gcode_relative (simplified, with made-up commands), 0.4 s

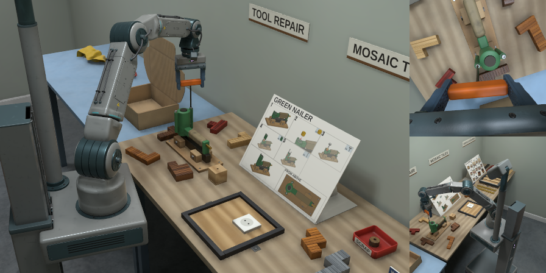R 466 444 262, -1 -2 -100, -100 3 1, 83. Base. Camera -5 -1241 980, 26 84 -48, 95 -30 0

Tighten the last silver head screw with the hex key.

G91 G1 X-0.1 Y-0.2 Z6.6 A0.3 B0.2 C30.0 S73.2
